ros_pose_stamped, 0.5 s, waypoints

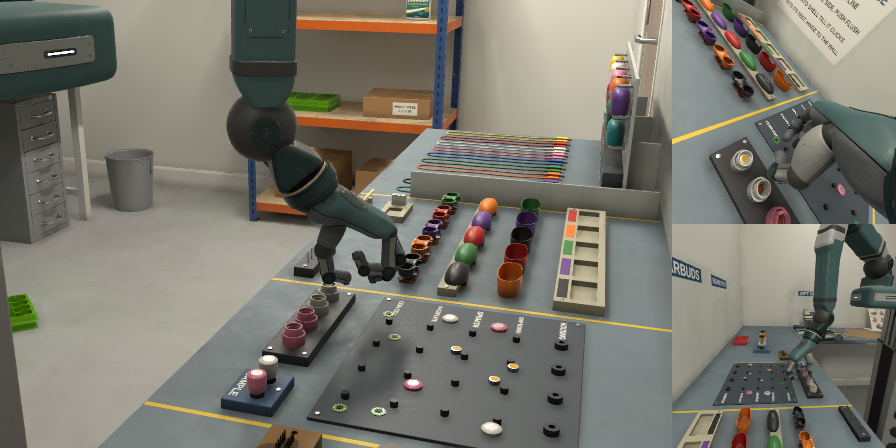R 351 354 843, -6 6 -100, 75 66 0, 9, tips 17 30 107, 18 64 107, 7 44 74. Camera 861 -394 1227, -56 77 -32, 81 59 1
pose: {position: {x: 0.3513, y: 0.3540, z: 0.8429}, orientation: {x: -0.409, y: -0.911, z: -0.017, w: 0.039}}
gripper: {position: 0.0093}
thumb: {thumb_x: 0.0174, thumb_y: 0.0296, thumb_z: 0.1068}
index: {index_x: 0.0181, index_y: 0.0640, index_z: 0.1074}
middle: {middle_x: 0.0067, middle_y: 0.0438, middle_z: 0.0737}

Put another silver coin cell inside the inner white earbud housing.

pose: {position: {x: 0.4791, y: 0.3403, z: 0.8381}, orientation: {x: -0.319, y: -0.943, z: 0.033, w: -0.091}}
gripper: {position: 0.0099}
thumb: {thumb_x: 0.0173, thumb_y: 0.0296, thumb_z: 0.1068}
middle: {middle_x: 0.0067, middle_y: 0.0439, middle_z: 0.0734}
